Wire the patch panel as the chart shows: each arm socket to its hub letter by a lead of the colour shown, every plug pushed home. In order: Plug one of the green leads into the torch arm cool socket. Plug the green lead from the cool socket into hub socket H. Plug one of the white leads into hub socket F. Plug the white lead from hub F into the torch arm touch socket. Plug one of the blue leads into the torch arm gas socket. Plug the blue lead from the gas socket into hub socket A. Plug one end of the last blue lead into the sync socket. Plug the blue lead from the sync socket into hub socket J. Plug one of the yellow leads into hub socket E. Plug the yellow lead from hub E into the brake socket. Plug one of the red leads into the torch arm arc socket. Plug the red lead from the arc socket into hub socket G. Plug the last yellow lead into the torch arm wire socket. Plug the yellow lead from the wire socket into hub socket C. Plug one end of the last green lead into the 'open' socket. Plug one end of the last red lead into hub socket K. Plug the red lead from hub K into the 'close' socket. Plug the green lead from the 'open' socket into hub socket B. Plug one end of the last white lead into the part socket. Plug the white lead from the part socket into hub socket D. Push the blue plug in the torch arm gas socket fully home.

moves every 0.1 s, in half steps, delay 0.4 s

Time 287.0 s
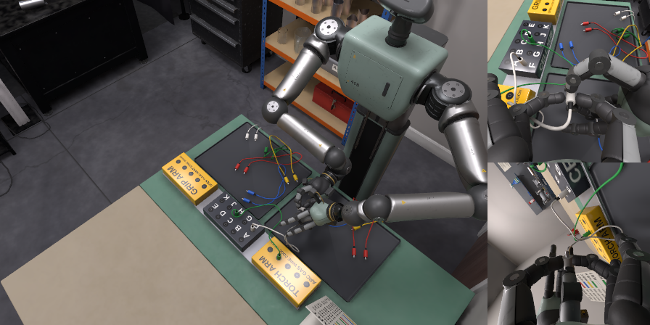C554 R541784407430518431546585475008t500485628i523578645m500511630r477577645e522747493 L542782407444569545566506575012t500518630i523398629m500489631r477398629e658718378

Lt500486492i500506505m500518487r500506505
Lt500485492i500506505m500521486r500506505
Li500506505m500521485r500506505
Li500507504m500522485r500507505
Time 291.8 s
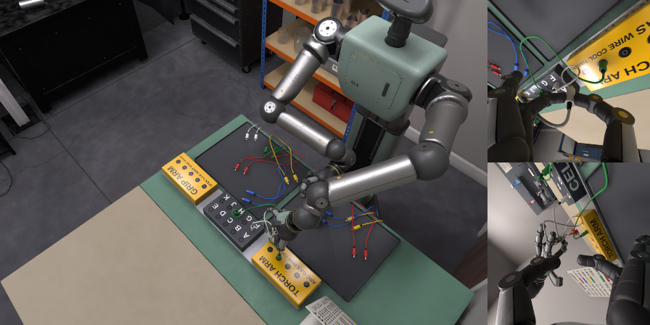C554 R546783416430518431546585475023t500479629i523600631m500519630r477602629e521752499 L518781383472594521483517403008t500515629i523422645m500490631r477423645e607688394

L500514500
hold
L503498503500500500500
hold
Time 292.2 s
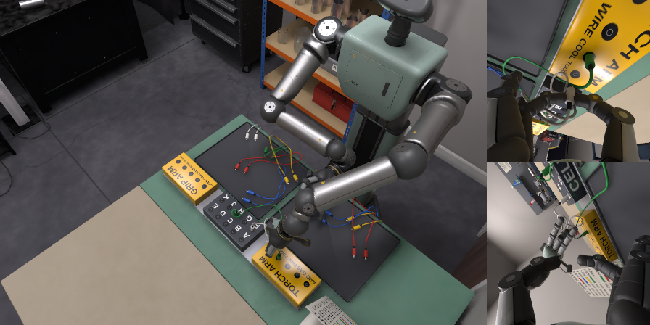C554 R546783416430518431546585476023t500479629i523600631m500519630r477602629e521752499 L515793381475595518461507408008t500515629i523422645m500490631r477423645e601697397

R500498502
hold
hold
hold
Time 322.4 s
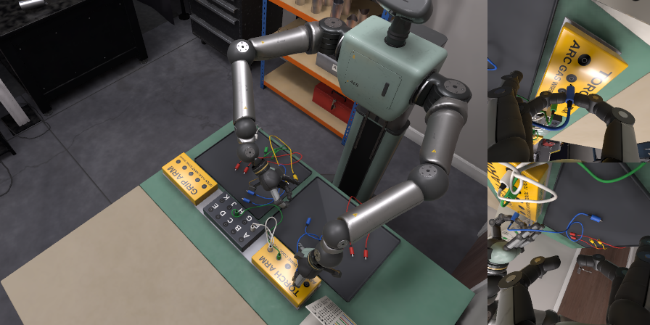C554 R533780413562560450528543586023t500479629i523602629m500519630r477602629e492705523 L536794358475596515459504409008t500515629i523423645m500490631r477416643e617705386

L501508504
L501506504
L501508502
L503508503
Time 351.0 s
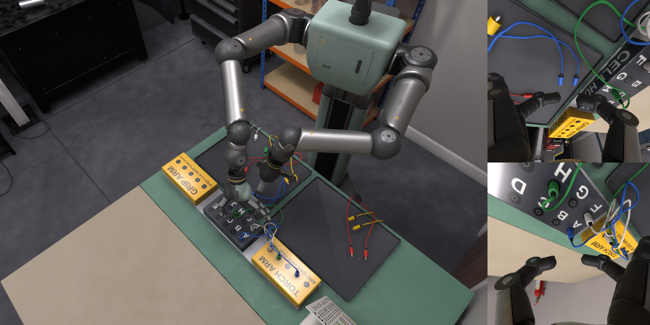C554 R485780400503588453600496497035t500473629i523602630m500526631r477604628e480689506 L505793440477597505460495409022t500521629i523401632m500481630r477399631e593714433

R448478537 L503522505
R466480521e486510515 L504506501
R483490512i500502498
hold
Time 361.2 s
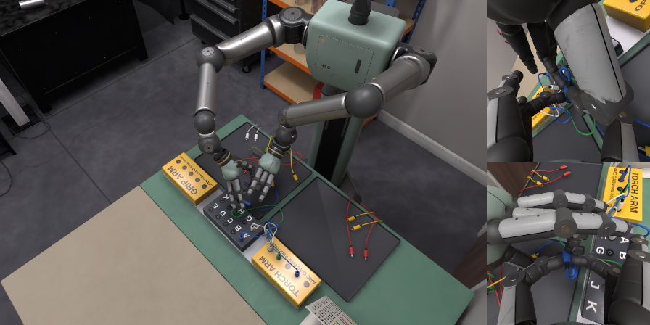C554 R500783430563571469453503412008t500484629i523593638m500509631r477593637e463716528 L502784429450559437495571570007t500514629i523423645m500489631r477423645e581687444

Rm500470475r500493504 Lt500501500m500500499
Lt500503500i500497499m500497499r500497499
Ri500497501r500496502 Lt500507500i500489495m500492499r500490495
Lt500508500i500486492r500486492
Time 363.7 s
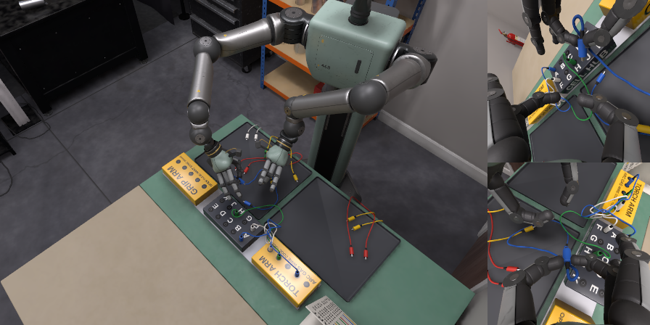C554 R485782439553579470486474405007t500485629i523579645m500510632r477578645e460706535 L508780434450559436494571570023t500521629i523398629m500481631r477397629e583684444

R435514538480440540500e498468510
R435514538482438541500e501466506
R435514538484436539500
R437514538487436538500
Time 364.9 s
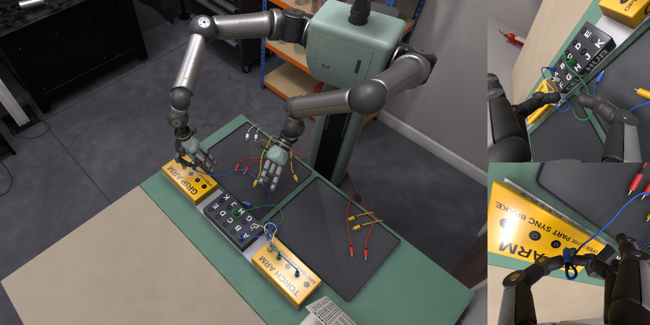C554 R440794464511597479599488498007t500485629i523579645m500510632r477578645e457695545 L509780434450559436495571570023t500521629i523398629m500481631r477397629e583684444

hold
R504498501500500502500
hold
R503496503500500500500
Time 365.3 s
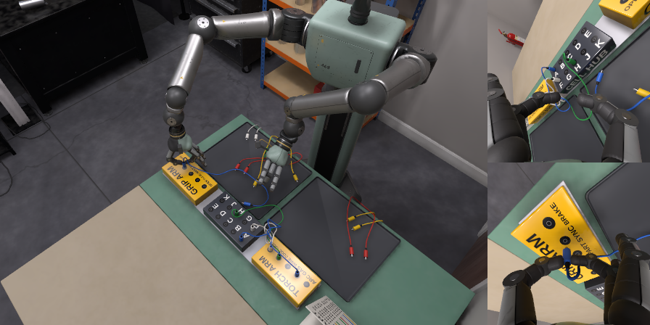C554 R432796468504598482597500523007t500485629i523579645m500510632r477578645e457695546 L509780434450559436495571570023t500521629i523398629m500481631r477397629e583684444

hold
R504498501
R503502505499500496500
R504506511498500489500
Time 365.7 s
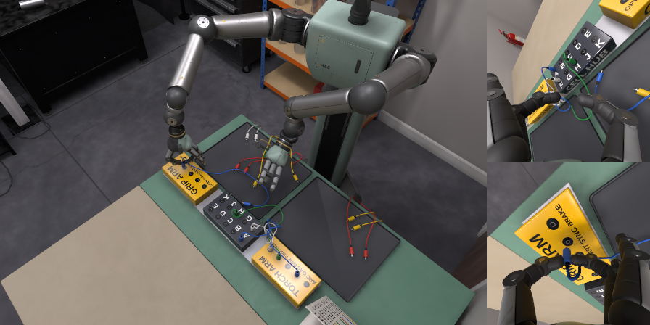C554 R432796468503598481597501523007t500485629i523579645m500510632r477578645e457695546 L509780434450559436494571570023t500521629i523398629m500481631r477397629e583684444

R502508509
R503508503500500498500
R504506499
R504506499 L504498501
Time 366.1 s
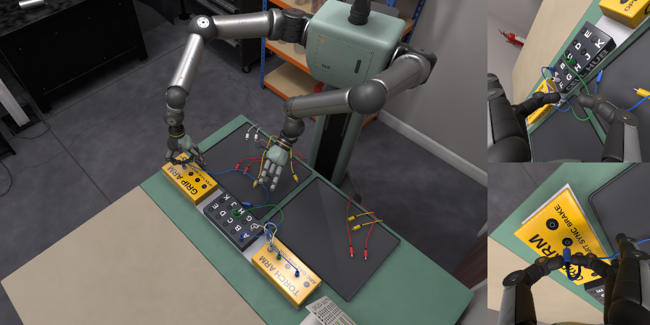C554 R432796468506598481597499523007t500485629i523579645m500510632r477578645e457696546 L509780434450559436494571570023t500521629i523398629m500481631r477397629e583684444

R504506501
R504508501
hold
hold
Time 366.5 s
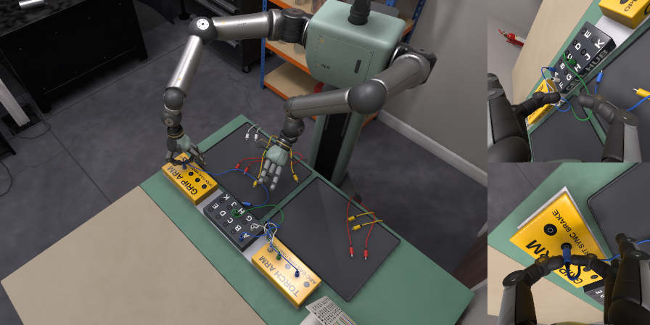C554 R432798469508598481597496523007t500485629i523579645m500510632r477578645e457697546 L509780434450559436494571570023t500521629i523398629m500481631r477397629e583684444

hold
R503510503
R503516503
R503522503
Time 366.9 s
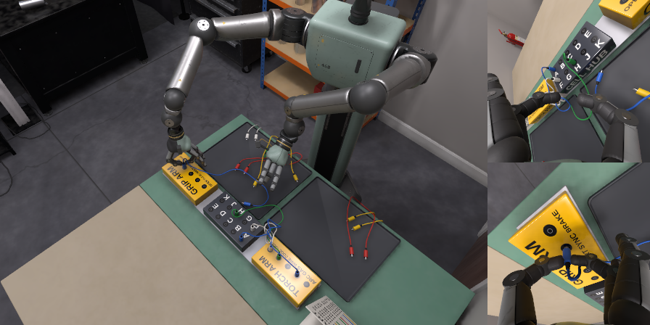C554 R432799469508598481597497523007t500485629i523579645m500510632r477578645e457698545 L509780434450559436494571570023t500521629i523398629m500481631r477397629e583684444

R503526503
R503526505
hold
R503508505
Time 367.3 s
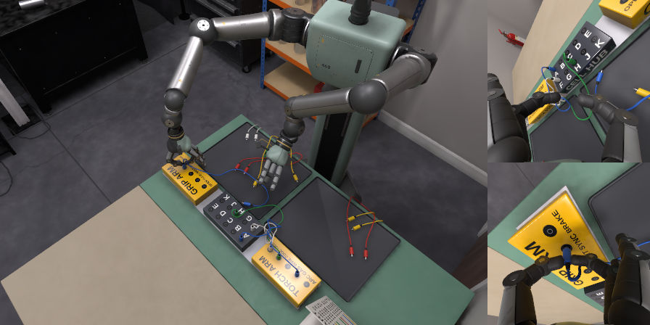C554 R432799469508598481597497523008t500485628i523579645m500510631r477578645e457698545 L509780434450559436494571570023t500521629i523398629m500481631r477397629e583684444

R503498505
R503496505
hold
hold
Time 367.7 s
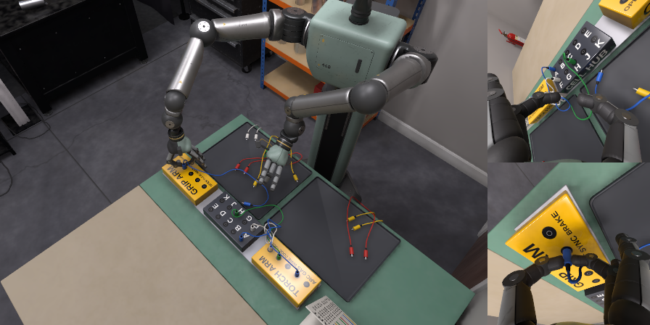C554 R432801469508598480597497523008t500485628i523579645m500510631r477578645e457699545 L509780434450559436494571570023t500521629i523398629m500481631r477397629e583684444

hold
R503498503t500515491i500499500m500476483 L532486485
Rt500505497m500491495 L564474466
Rt500499500i500501500m500499500 L586464451
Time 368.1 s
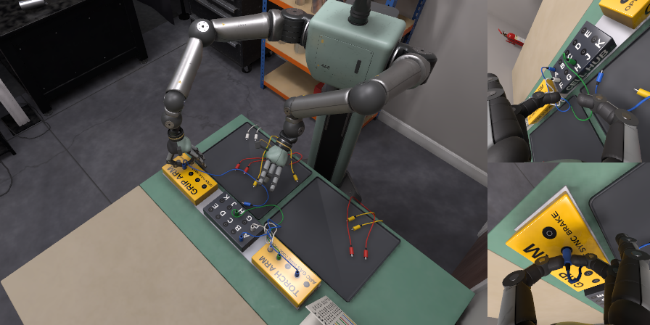C554 R432801469508598481597496523007t500485629i523579645m500510632r477578645e457699546 L508780434450559436494571570023t500521629i523398629m500481631r477397629e583684444

Ri500501500m500501500 L596460445
Rt500499500 L590462450
R504498501t500499500m500501500 L576468457
R501492502t500497500m500503500 L557476468
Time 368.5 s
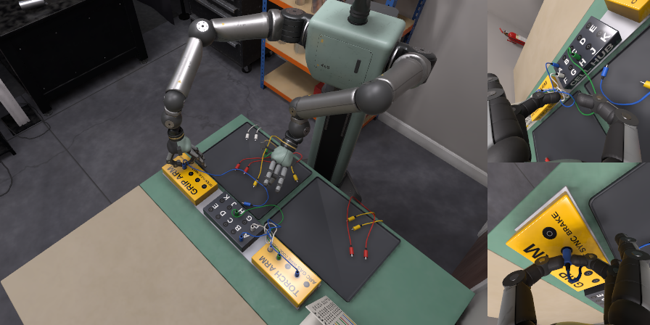C554 R432800469508598481597496523008t500484629i523578645m500510632r477578645e457698546 L517776429450559436495571570023t500521629i523398629m500481631r477397629e594677438

R500484508t500493500i500508496m500509499r500508496 L538482478
R500466516t500493500i500514492r500514492 L521490491
R498444524t500496500i500514492r500514492
R495420530t500501500i500512492m500502499r500513491
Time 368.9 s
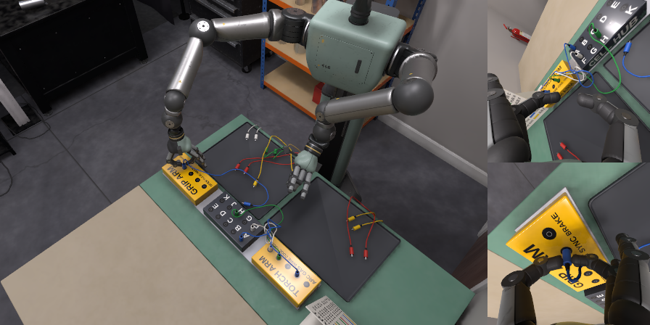C554 R433800469508598481597496523011t500482629i523579645m500511632r477578645e457698546 L535768418450559436494571570023t500521629i523398629m500481631r477397629e613670430

R500414527500498500500i500509493r500510492
R527444500501486502500r500507494
R555484470504472507500i500504497r500506495
R576504448506458510500i500504496
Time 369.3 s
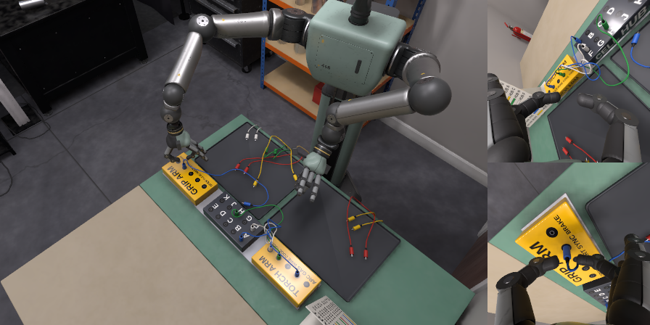C554 R432791473508598481597497523025t500477629i523593637m500520631r477592638e456693553 L539767416450559437495571570023t500521629i523398629m500481631r477397629e617669430

R591510439505450512500
R595510438505448512500i500503497e525484420
R596508441506448510500
R596506441506448508500
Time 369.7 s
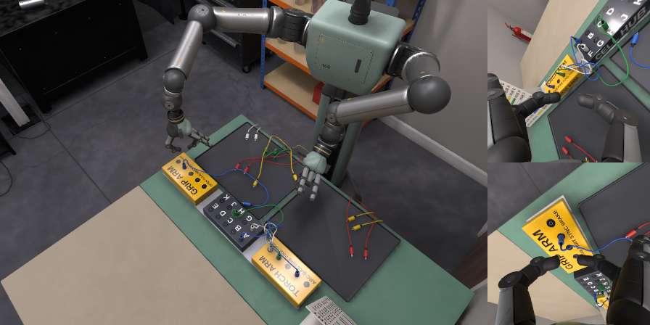C554 R438782471507598484593500537023t500479629i523599633m500519630r477602630e457689549 L539767416450559436495571570023t500521629i523398629m500481631r477397629e617669430

R594508440506448508500
R595510438506448508500
R595508438507448506500
R595508438509448504500
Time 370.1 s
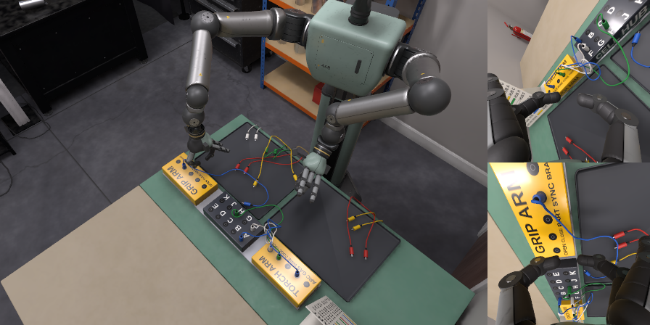C554 R459785457505599491571503571023t500479629i523602630m500519630r477603629e463686532 L539767416450559437495571570023t500521629i523398629m500481631r477397629e617669430

R594510440509448504500e580500408
R592514442507448504500e587504412
R583522446505452503500
R558546463504468501500e559546442
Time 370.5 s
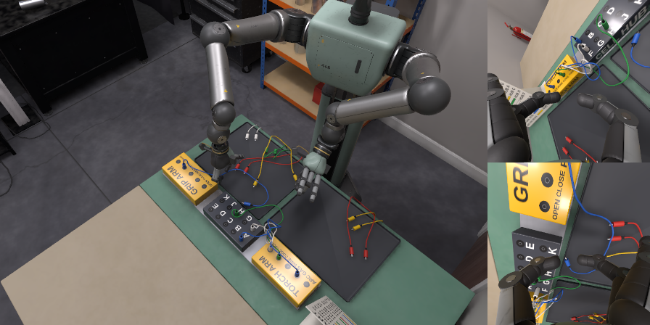C554 R479787444503600498537501593023t500479629i523602629m500519630r477603629e476685512 L539767416450559437495571570023t500521629i523398629m500481631r477397629e617669430

R533564481502484500500e534560463
R514558495500492500500e520548478
R507540498500494500500e514536485
R504518501e508520492
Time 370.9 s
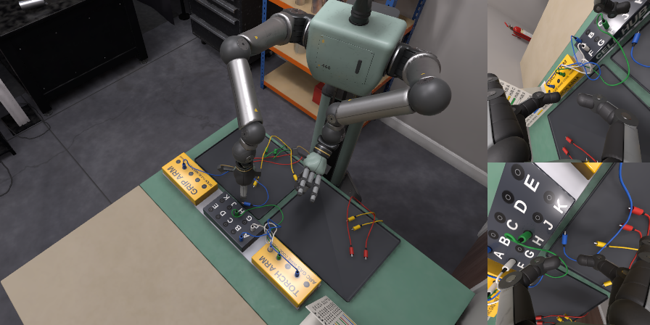C554 R497792431500600504501496600023t500479629i523602629m500519630r477603629e492689496 L539767416450559437494571570023t500521629i523398629m500481631r477397629e617669430

hold
R501498502
hold
hold
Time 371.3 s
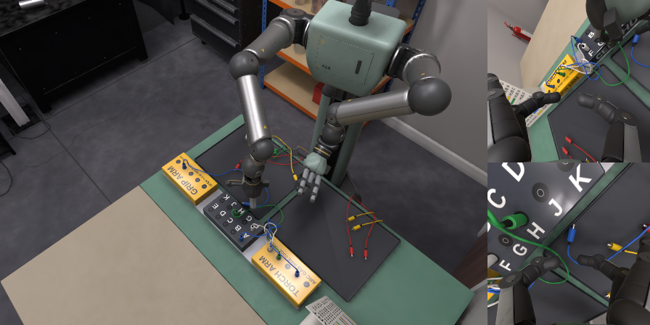C554 R500803429500600505495495600023t500479629i523602629m500519630r477603629e495696493 L539767416450559437495571570023t500521629i523398629m500481631r477397629e617669430

hold
R499498504 L500498502
R497498505 L497498503
hold
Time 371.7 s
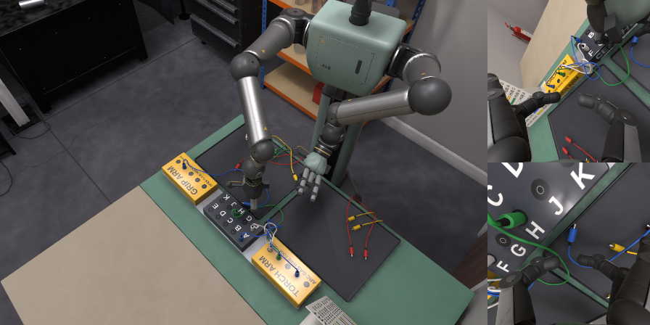C554 R501803429500600505495495600023t500479629i523602629m500519630r477603629e495696493 L539767416450559437495571570023t500521629i523398629m500481631r477397629e617669430

hold
hold
R501510506500498500500t500503500m500497500
R500522508500496500500t500502499m500498499
R500532510500494500500t500507496i500497503m500488494r500498502
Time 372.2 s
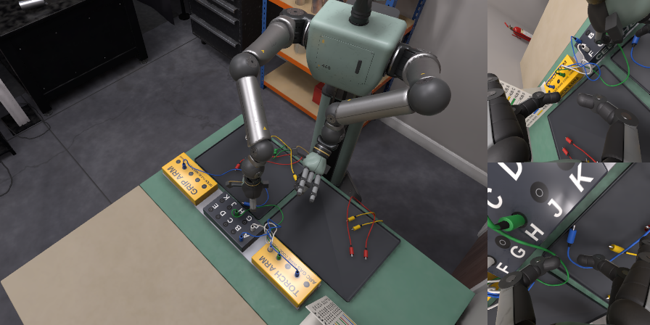C554 R500803429500600505495495600023t500479629i523602629m500519630r477603629e494696493 L538767416450559437494571570023t500521629i523398629m500481631r477397629e616669430

R500534510500492500500t500502500i500501500m500498500r500499500e497536497
R500534508t500503499i500500501m500496499e499542498
R499532504t500508496i500497502m500488494r500498502e508532494
R500526502t500500501i500501499m500502502r500503497
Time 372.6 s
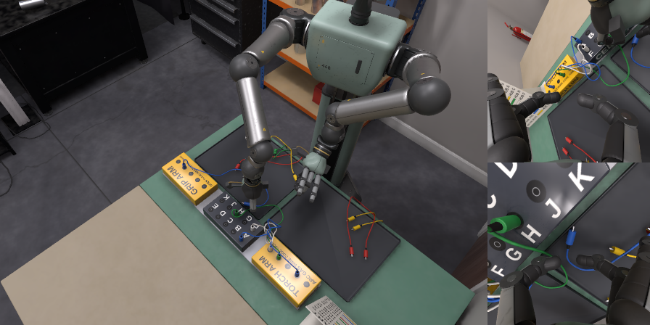C554 R500807430500600505493495600019t500481628i523602629m500517630r477603629e494699493 L538767416450559437495571570023t500521629i523398629m500481631r477397629e616669430

R501520502i500502498r500502498 L501498502
Rt500496504m500509506r500502498
R501514504t500496503m500509507r500502498
R500514502m500510508r500503498
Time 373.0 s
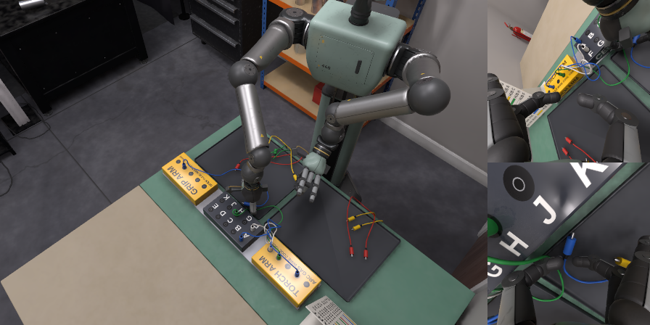C554 R499814431500600506490494599003t500486626i523600631m500507626r477599632e494705492 L538767416450559437495571570023t500521629i523398629m500481631r477397629e616669430

Rm500509508r500503497
Rm500502502r500503497
Rt500496502m500498499r500501499
Rt500496503m500497498
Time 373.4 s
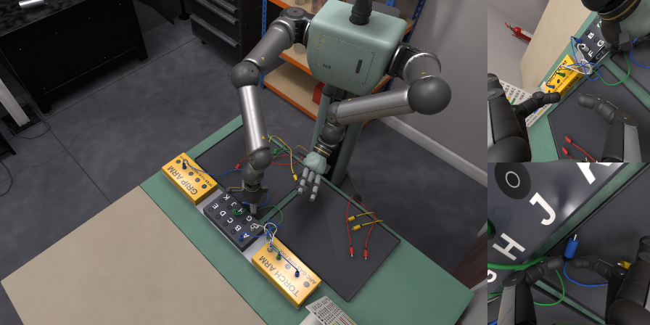C554 R500815431499600506490494599012t500483629i523602629m500513627r477601630e495706492 L539767416450559437494571570023t500521629i523398629m500481631r477397629e616669430

Rt500495503r500499501
Rt500496503r500498501
Rt500502502m500496500r500498502
R499508504t500504502m500495500
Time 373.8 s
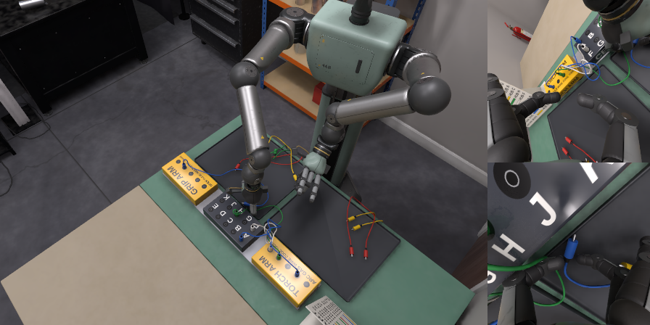C554 R500816431499600504490496599015t500485627i523602629m500517632r477605627e494705493 L538767416450559437494571570023t500521629i523398629m500481631r477397629e616669430

Rt500504501m500495500
Rt500504501m500495500
Rt500499500m500498499
Rt500502499i500498502m500492496r500497503
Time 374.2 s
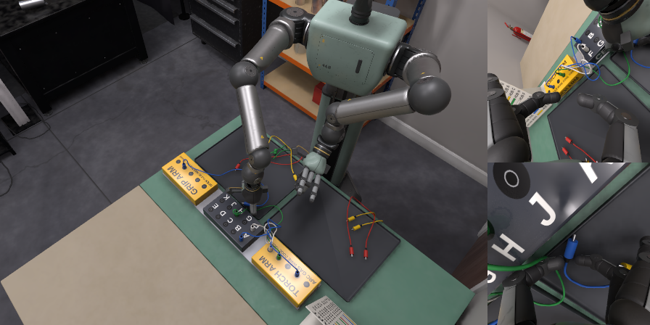C554 R500816431499600504490496599011t500486628i523602629m500514631r477604627e494705493 L538767416450559437494571570023t500521629i523398629m500481631r477397629e616669430

Rt500503498i500496504m500491495r500496504
Rt500504498i500495504r500495504
Rt500505498i500495504m500491495r500495504
Rm500490494r500495505
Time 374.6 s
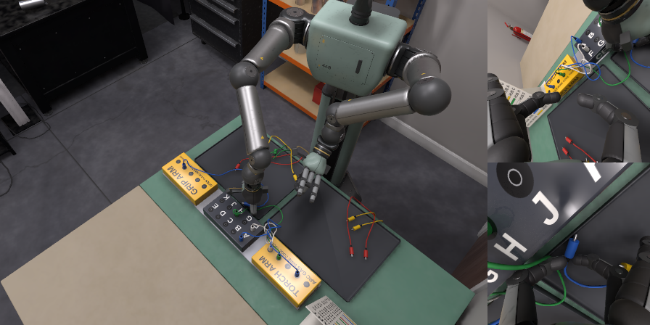C554 R500816431499600504490496599006t500488628i523602629m500512631r477604628e494705493 L539767416450559437494571570023t500521629i523398629m500481631r477397629e616669430

Rt500505498i500496503m500489494r500494505
hold
Rt500506498i500496503m500488493
Rt500507497i500497502m500487492r500494505
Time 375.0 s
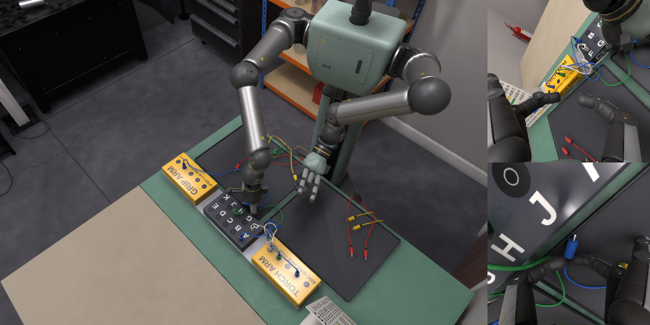C554 R500816431500600505490495599005t500488628i523597634m500511631r477602629e494706492 L538767416450559437494571570023t500521629i523398629m500481631r477397629e616669430

hold
R498502501i500498501m500485491
R498494501t500507497i500498501m500486492
R504492507496496501500
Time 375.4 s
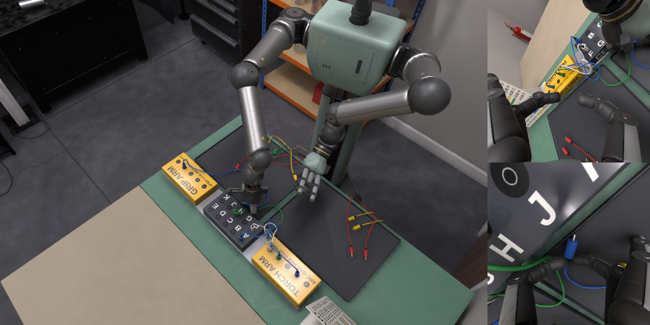C554 R500816431500600506490494599005t500489627i523593637m500511631r477602630e495706492 L538767416450559437494571570023t500521629i523398629m500481631r477397629e616669430

R517492516496488499500t500508495i500498501m500485490r500494505
R527494523498484500500t500509495m500484490r500494505
R529496525500482502500i500498501m500484489r500494505
R529498525500482500500t500510494m500483488r500496503
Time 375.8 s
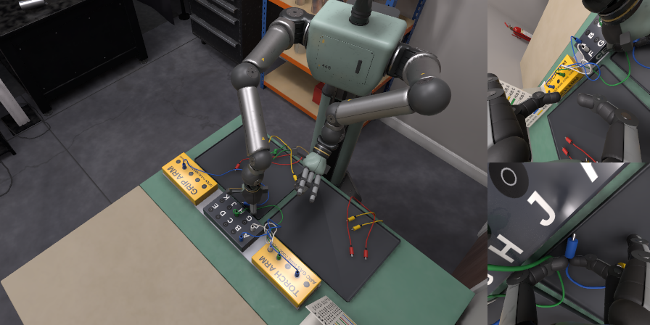C554 R500815431499600506489494599000t500490627i523590638m500509630r477600632e494705493 L538767416450559437495571570023t500521629i523398629m500481631r477397629e616669430

R527498523500482500500t500511494i500498501m500482488r500499501
R521502517500488500500
R508506508500494500500t500512492i500498502m500480486
R501506504
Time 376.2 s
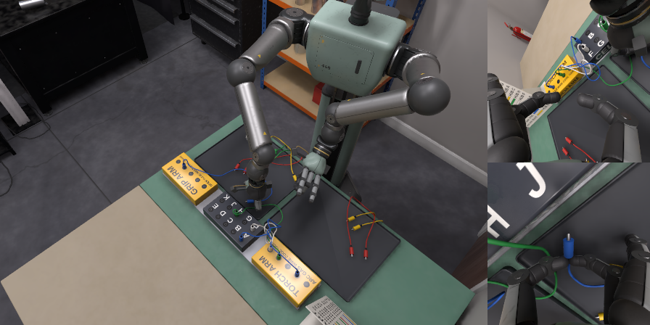C554 R505815436498600505477495597000t500491628i523588639m500508630r477593637e491702495 L538767416450559437495571570023t500521629i523398629m500481631r477397629e616669430

Rt500513491i500497502m500479484
hold
Rt500514491m500477483r500499500
Rt500514490i500496502r500499501
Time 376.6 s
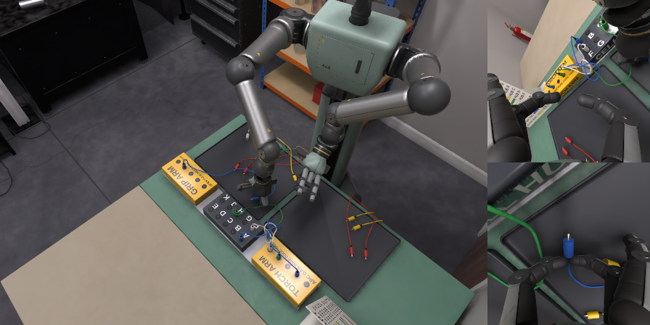C554 R508815438498600505470495595000t500491628i523587640m500508631r477593638e491702495 L538767416450559437495571570023t500521629i523398629m500481631r477397629e616669430

Rt500515490i500495502m500476482
Rt500515489m500475481
Rt500512491i500498501m500479484r500504497
Rt500502496i500503498m500492492r500505496
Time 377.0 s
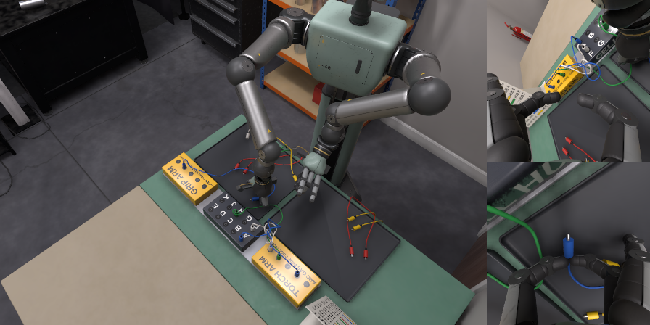C554 R508815438498600505470494595000t500491628i523587641m500508631r477591639e491702494 L538767416450559437494571570023t500521629i523398629m500481631r477397629e616669430

Rt500491501i500510494m500507499r500510492
Rt500488502i500510494m500512500r500510492
Rt500487503i500511492m500513502
Rt500493500i500509493m500508501r500504497
